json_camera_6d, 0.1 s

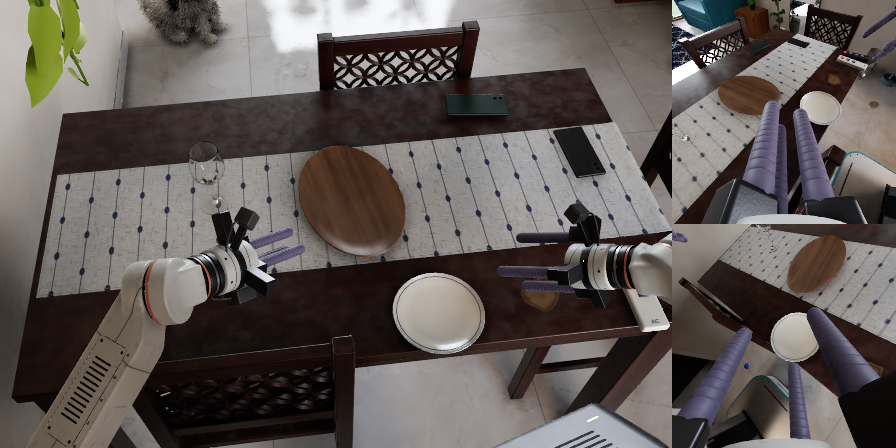R 298 67 1082, -70 2 71, 23 -94 26, 76. L -73 32 1049, 66 -24 72, 74 38 -55, 22. Camera 1161, -1 -60 -80
{"right": {"position": [0.298, 0.067, 1.082], "rotation": [-0.673, -0.343, -0.655, 0.227, -0.939, 0.258], "gripper": 0.076}, "left": {"position": [-0.073, 0.032, 1.049], "rotation": [0.144, -0.892, -0.429, 0.740, 0.385, -0.552], "gripper": 0.022}}

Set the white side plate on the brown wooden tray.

{"right": {"position": [0.296, 0.083, 1.117], "rotation": [-0.729, -0.282, -0.624, 0.155, -0.956, 0.250], "gripper": 0.076}, "left": {"position": [-0.023, 0.021, 1.065], "rotation": [0.173, -0.906, -0.386, 0.706, 0.387, -0.592], "gripper": 0.000}}
